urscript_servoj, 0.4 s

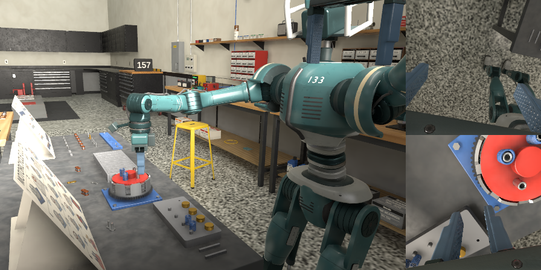R joints 75 31 -70 72 74 -97 57, 566 -207 1010, 1 0 -100, -33 -94 0, 28. L joints -22 137 35 67 130 -108 8, 435 408 1361, 0 0 -100, 0 -100 0, 110. Torso joints 475. Base. Camera 836 738 1355, -45 -86 -23, -89 46 1
servoj([1.3100, 0.5485, -1.2240, 1.2612, 1.2927, -1.6904, 0.9974]) # right
rq_move(190) # right
servoj([-0.3869, 2.3987, 0.6122, 1.1713, 2.2660, -1.8889, 0.1340]) # left
rq_move(0) # left
set_torso([0.475])
set_base([0.000, 0.000, 0.0000])

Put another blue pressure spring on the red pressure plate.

servoj([1.3167, 0.3891, -1.3258, 1.3640, 1.3053, -1.6626, 0.5108]) # right
servoj([-0.3871, 2.3993, 0.6124, 1.1692, 2.2661, -1.8898, 0.1329]) # left
